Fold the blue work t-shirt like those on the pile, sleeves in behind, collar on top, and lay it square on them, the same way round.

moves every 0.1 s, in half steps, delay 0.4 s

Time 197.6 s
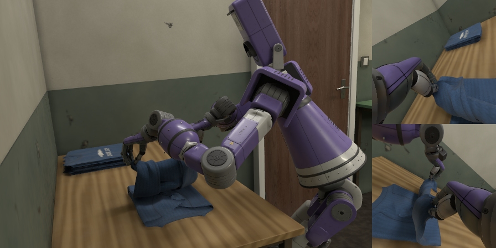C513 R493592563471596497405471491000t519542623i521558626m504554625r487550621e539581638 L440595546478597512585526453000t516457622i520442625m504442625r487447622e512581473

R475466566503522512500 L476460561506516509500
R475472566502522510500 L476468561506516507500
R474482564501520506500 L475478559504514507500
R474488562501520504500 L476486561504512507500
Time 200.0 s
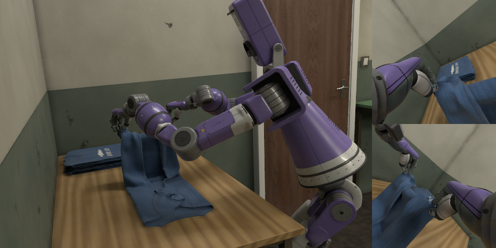C513 R471578618459589520421455540000t518542623i521558626m504555625r487550621e549573658 L420578599471591531562542434000t516457622i520442625m504442625r487447622e492576517

hold
hold
hold
hold
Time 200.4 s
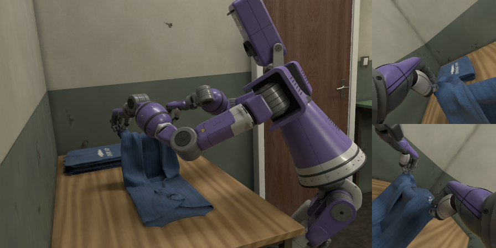C513 R471578618459589520421455540000t518542623i521558626m504555625r487550621e549573658 L420578599471591531562542434000t516457622i520442625m504442625r487447622e492576517

R502498491500498500500e496492501 L504500491
R506496482500496500500 L508500482500498500500
R510494475500494500500 L508500475
R510496473500492500500 L508500473500498500500
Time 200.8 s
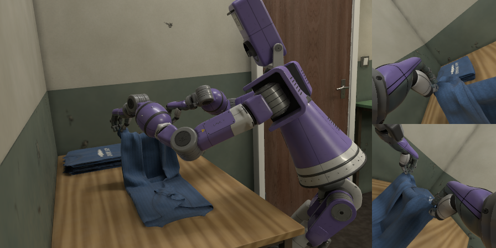C513 R471578618459589520421455540000t518542623i521558626m504555625r487550621e549573658 L420578599471591531562542434000t516457622i520442625m504442625r487447622e492576517

R511496471500492500500 L512500472500498500500
R513496468500492500500 L513502470500496500500
R514498466500492500500 L512502466500496500500
R514498466500492500500 L512502464500496500500
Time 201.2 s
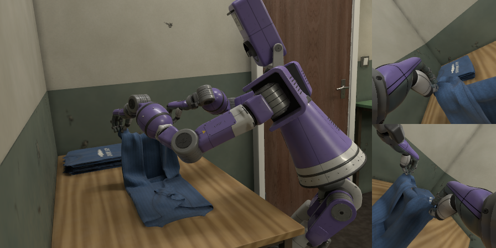C513 R472577615459589519419455538000t518542623i521558626m504555625r487550621e548573657 L421578595471591531563542434000t516457622i520442625m504442625r487447622e493577514

R514498464500490500500 L514502464500496500500
R515500461500488500500 L515504461500496498500
R517500459500488500500 L515504461500494498500
R518500456500488498500e488498486 L515504461500494498500
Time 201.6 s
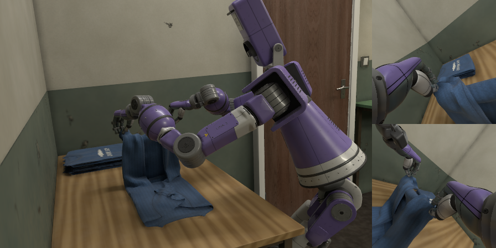C513 R475577608458589517417455533000t518542623i521558626m504555625r487550621e547573655 L423579589470591530564542436000t516457622i520442625m504442625r487447622e495579508

R518504456500488498500e488498486 L517506459498494499500
R518508455499486496500 L518510456498492499500
R517512453499484494500 L518514456497492497500
R519514452499484494500 L518514455497490495500
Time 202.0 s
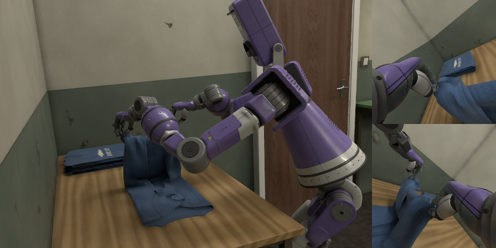C513 R478576599456589513415454526000t518542623i521558626m504555625r487550621e545574652 L427579580469591529567542439000t516457622i520442625m504442625r487447622e497581500

R520516454499486494500 L516518457496490493500e515496461
R518518455498486492500 L517520459494490493500
R517520453498484492500 L516522457494492493500
R518520456500486492500 L514522457496492493500
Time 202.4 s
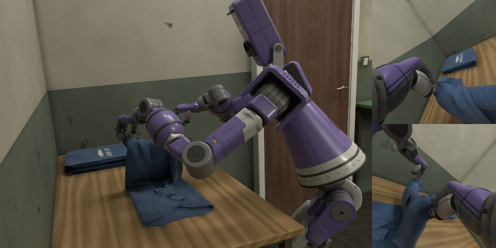C513 R482578589458590508411457517000t518542623i521558626m504555625r487550621e542575649 L431581571469592525571540442000t516457622i520442625m504442625r487447622e501582492

R518522456500488492500 L515524459496492493500
R516528455500488492500e493506479 L515528459496492493500
R514530457500488492500 L513530462496492493500
R515534459500488492500 L514534464494492493500
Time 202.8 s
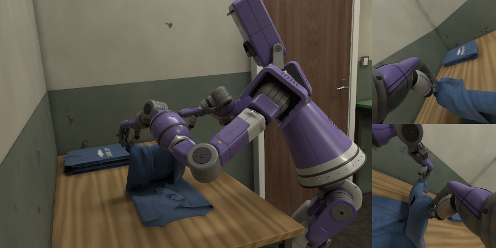C513 R487582578462592503408462507000t518542623i521558626m504554625r487550621e541578644 L435585561472594520577535446000t516457622i520442625m504442625r487447622e505582483

R515538459500488492500 L512536464494492493500
R513538462500488492500 L512538466496492493500
R512540464500490492500 L511538469496494493500
R511538469500492492500 L509538471494496493500
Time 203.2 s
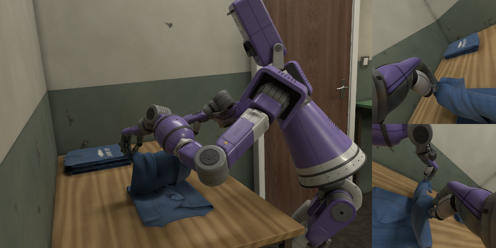C513 R491588569468595500405468498000t518542623i521558626m504554625r487550621e539579639 L438591552475596516582529450000t516457622i520442625m504442625r487447622e510582476

R511540471500492492500 L510540473496496493500
R510540473501492494500e503512489 L508538475496496493500
R508544475501494494500e503512489 L507538478497498495500
R507544478500496492500e505514488 L506540482497498495500
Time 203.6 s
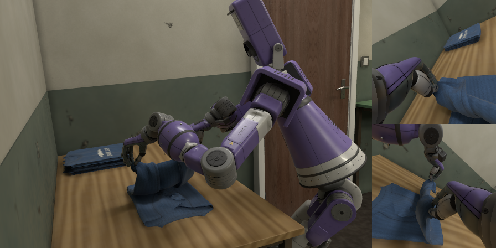C513 R494597560474596498404474490000t518542623i521558626m504554625r487550621e539583634 L441600544480597511585523454000t516457622i520442625m504442625r487447622e515581471

R507544478500494492500 L506540482497498495500
R507542480501494494500 L506538484499498496500
R506544484501496494500 L506538484499498496500
R505540486501498494500 L505536486497498497500
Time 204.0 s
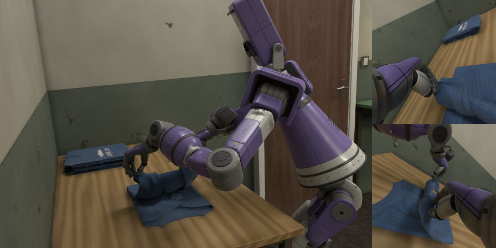C513 R496606554479598497403479485000t518542623i521558626m504554625r487550621e540587631 L443608539484598508588518455000t516457622i520442625m504442625r487447622e518581467

R505538486501498496500 L503534489497498497500
R503536489501498496500 L504532491499500496500
R503532489501496496500e503506495 L504528493499500496500
R502528491501498496500e501504496 L502524493
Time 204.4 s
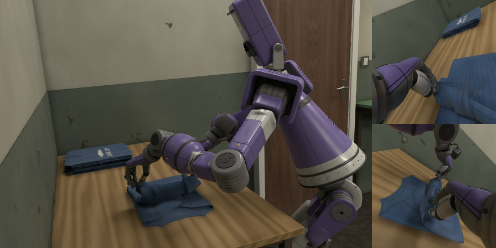C513 R498616550485599497403485481000t518542623i521558626m504554625r487550621e542590628 L445617535487599507589514456000t516457622i520442625m504442625r487447622e521582465

R501516496 L501514498
hold
L500500500
hold
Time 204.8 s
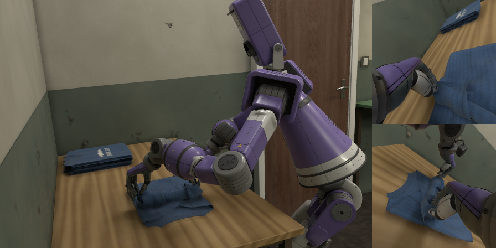C513 R499624547489599498403489479000t518542623i521558626m504554625r487550621e543593626 L446624533490599505589511457000t516457622i520442625m504442625r487447622e523584465

Rt499517493 Lt501487495
R501500498500502500500t498511495i500489496m501498498r500502501 L501502496t500492497i501508497m500504498r500498500
R503502495t497501499i500495498m500501500r500506501 L502502493t499502500i501502499m500500499r500494500
R502504493500504500500t497489501i500505499m500509500r501508500 L504502491t499512502i501495500m500494500r501492499
R502502491500504500500t496493501i500501499m500504500r500507500 L503502489t499510502i500497500m500497500r500493500
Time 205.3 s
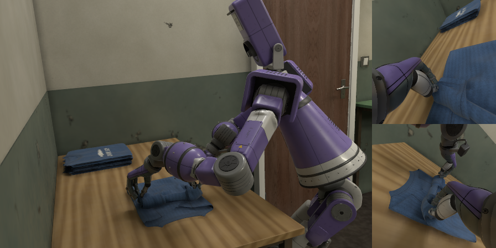C513 R499626546490599498403490479000t518542623i521558626m504554625r487550621e544593626 L446626532490599505589511457000t516457622i520442625m504442625r487447622e524584465

R502502491t497489501i500508500m500508501r500509500 L503502489t499514502i500491501m500492501r500491500
R504502491500502500500t499496501i500503501m500503501r500506500 L503500489t500505501i500497501m500497500r500495500
R503500489t500492500i500508500m500508500r500509500 L505500488t500507500i500494500m500494500r500493500
R505500486t501499500i500502500m500502500r500503500 L507500486t500501500i500499500m500498500r500498500
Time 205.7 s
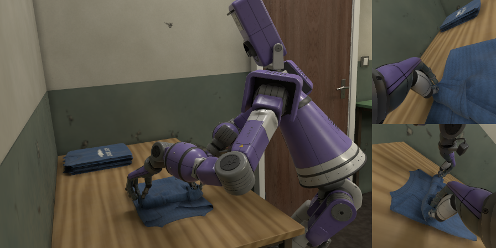C513 R499626545490599498402490482008t516536624i521559625m504559625r488557622e544594625 L446626530490599505590511457009t515464623i521440625m504439625r488441621e524583464

R507500486t500494500i500506500m500506500r500507500 L508500482t500506500i500494500m500494500r500494500
R506500484t500498500i500502500m500502500r500502500 L507500480t500502500i500498500m500498500r500498500
R506500484t500493500i500507500m500507500r500507500 L507500480t500506500i500494500m500494500r500494500
R508500482t500499500i500501500m500501500r500501500 L509500479t500502500i500498500m500498500r500498500
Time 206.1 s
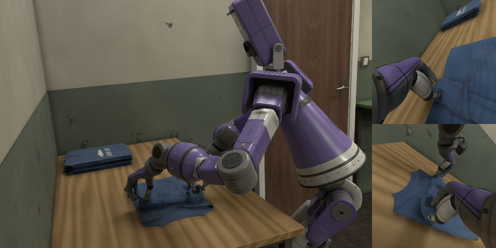C513 R500627543490599498402490483023t515528625i521566625m504566625r487566622e544595622 L447626528490599505589511457024t515473624i521434625m504433625r487433621e526582462

R508498482t500494500i500506500m500506500r500506500 L508500482t500506500i500494500m500494500r500494500
R508498484t500498500i500502500m500501500r500501500 L508500482t500502500i500498500m500499500r500498500
R507500486t500493500i500507500m500507500r500507500 L508498482t500507500i500494500m500494500r500494500
R505500486t500498500i500501500m500501500r500501500 L508500484t500502500i500498500m500498500r500499500
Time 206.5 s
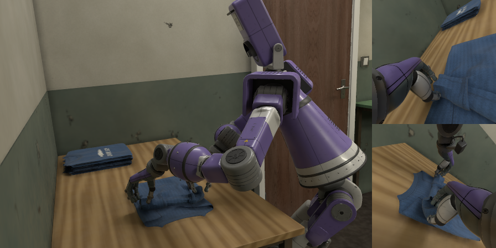C513 R502627539490599498402490483034t515523624i521571625m504572625r487572622e543595618 L449626523490599505589511457035t515478624i521428625m504428625r487427622e529577457

R505500488t500493500i500506500m500506500r500506500 L505500488t500507500i500494500m500494500r500494500
R504498491t500498500i500501500m500501500r500501500 L504500491t500502500i500498500m500499500r500498500
Rt500494500i500506500m500506500r500506500 L503498495t500505500i500495500m500495500r500495500
R500496498 L501496498m500497500
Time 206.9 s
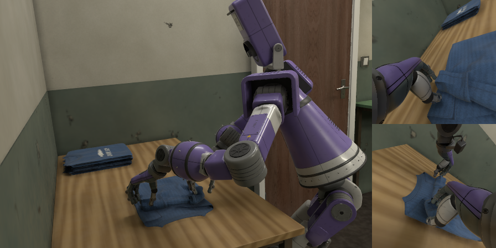C513 R503626536490599498402490483043t515518625i521576625m504576625r487577622e543596615 L451626520490599505589511457044t515483624i521424625m504424625r487423622e530573454

R500490500e492492502 L500490498
R500482502 L500484500
R499476504499500502500 L500476500500502502500
R497470505 L500470500
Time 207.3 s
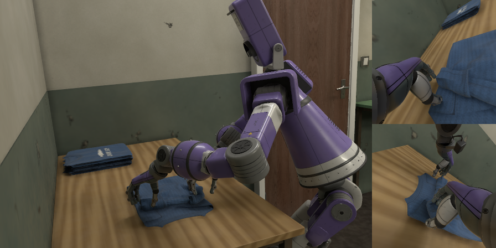C513 R504626534490599498402490483052t515513625i521580625m504580625r487581622e543596613 L452626518490599505589511457053t515487624i521419625m504419625r487419622e531571453

R498466509500500502500 L500468502500502502500e494464491
R498464509500500502500 L499464502500504502500e494462491
R497462511501500504500 L499462502502504501500
R497464511e482474511 L499464502
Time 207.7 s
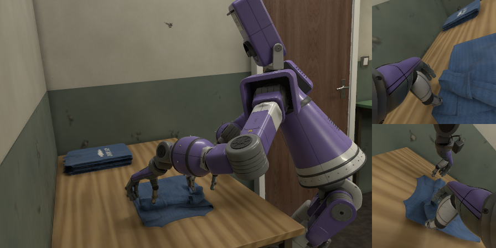C513 R504622535489599498402488483056t514511625i521582625m504582625r487583622e542594614 L452621518489599505589512456056t515489624i521418625m504418625r487417622e531568452

R498478507e484476510 L500478502
R499492502
hold
hold
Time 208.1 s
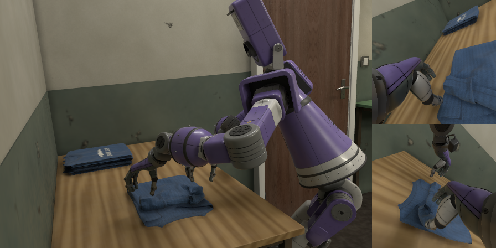C513 R503613537486599498402486483056t514511625i521582625m504582625r487583622e540592615 L451613519488599507588513454056t515489624i521418625m504418625r487417622e530560450

R497502511500502500500e497494513 L501500512497504495500
R493502524500506498500e493486522 L502500526491506488500e472526521
R492502529500506498500e494484526 L500498533490508486500e468546530
R491504531500508498500e498488525 L503500538489510482500
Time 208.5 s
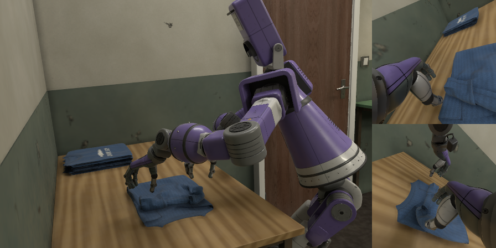C513 R503611538486599498402486483056t514511625i521582625m504582625r487583622e538589616 L451612519488599507588513454056t515489624i521418625m504418625r487417622e529558450

R490506535501510496500e499488529 L504502544487512479500
R489510538501510494500e499490529 L505504546484512477500
R488510536501508496500e502496526 L504504544485512479500
R492512529501508496500e507502519 L502504534487510480500
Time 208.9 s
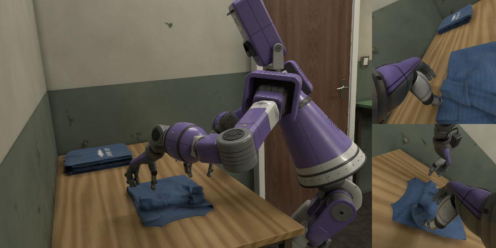C513 R502612543487599498402487486056t514511625i521582625m504582625r487583622e537586620 L452612524497600501586503450056t515489624i521418625m504418625r487417622e525564454

R494514520501506496500 L502504526488510484500
R497520513501506494500 L500512518490508486500
R498528507501506494500 L499522513491508488500
R499540504501504494500 L498534509491508490500
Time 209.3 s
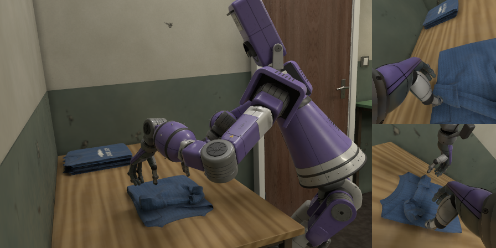C513 R499614551491600500401491494056t514511625i521582625m504582625r487583622e537585626 L454613534516598489579481442056t515489624i521418625m504418625r487417622e512576469

R500550502501502494500 L499548506492506492500
R499550502499502494500 L499550506492506494500
R499544502499504494500e509512502 L499544504494506493500
R500530500 L499530502
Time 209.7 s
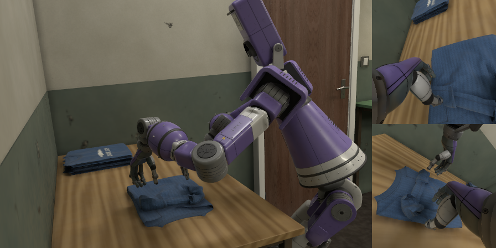C513 R499619553495600500400495498056t514511625i521582625m504582625r487583622e539586627 L454616536523595481574470439056t515489624i521418625m504418625r487417622e508578475

R501514498 L500516498
R505504495500498500500 L504504493
R506502490 L505500486500498500500
R508500484500496500500 L506500482
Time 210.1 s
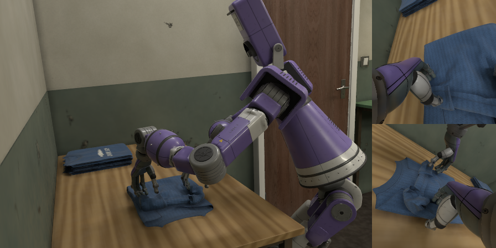C513 R499630553500600500400500500056t514511625i521582625m504582625r487583622e541590627 L454626537528593475569463438056t515489624i521418625m504418625r487417622e507581480

R509500479500496500500 L507502478500498500500
R509500477500496500500 L508500475500496500500
R509500477500494500500 L510500473500496500500
R510500475500494500500 L511500471500496500500
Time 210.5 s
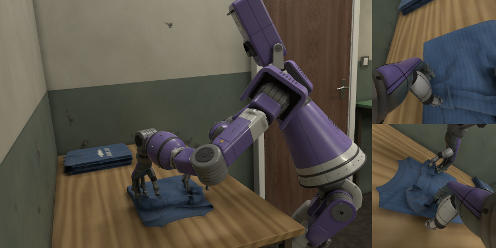C513 R500631552500600500400500499056t514511625i521582625m504582625r487583622e542591626 L455627535528593476570463439056t515489624i521418625m504418625r487417622e508581479

R512500472500494500500 L511500469500496500500
R510500473500494500500 L509502471500496500500
R509500477500494500500 L510502473500496498500
R511500477500494500500 L510500473500496498500
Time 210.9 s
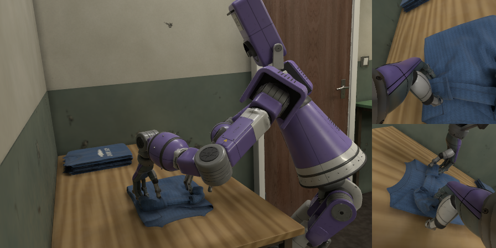C513 R502631547500600500400500495056t514511625i521582625m504582625r487583622e541591623 L457627529528593476571463440056t515489624i521418625m504418625r487417622e511580474

R509502477500494500500 L510500473500496500500
R509502477500494500500e506510482 L510502473500496500500
R511500477500494500500e509516479 L510502473500496500500
R511500477500494500500e507512480 L510504473500496502500
